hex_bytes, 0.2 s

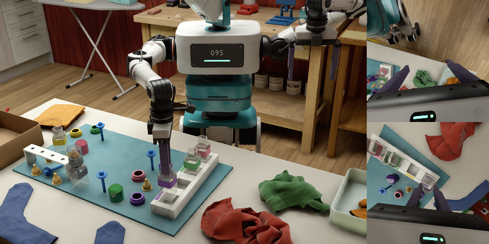R -90 745 1086, 0 100 0, -6 0 -100, 37. L 416 586 1372, 0 100 0, 99 0 -12, 128. Base. Camera 916, -2 48 88, 100 5 0

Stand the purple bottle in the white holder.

8097F987B800800800BC1800800800800800800000800800800
